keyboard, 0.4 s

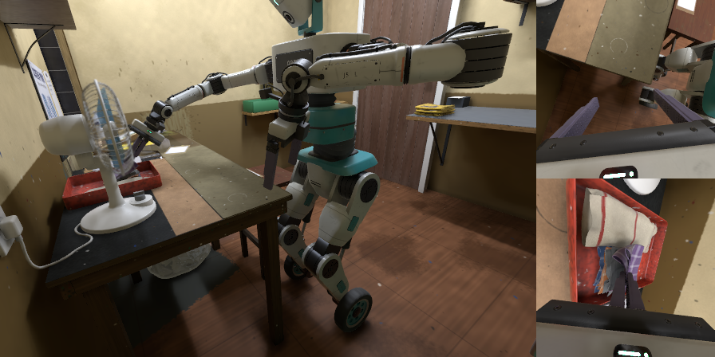R -599 298 1001, -58 72 -37, -61 -69 -39, 4. L 22 251 659, -17 94 30, 53 -17 83, 128. Base. Camera 1134, -2 38 93, 100 6 0

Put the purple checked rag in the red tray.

R> a3 f16 s2 k1 j2
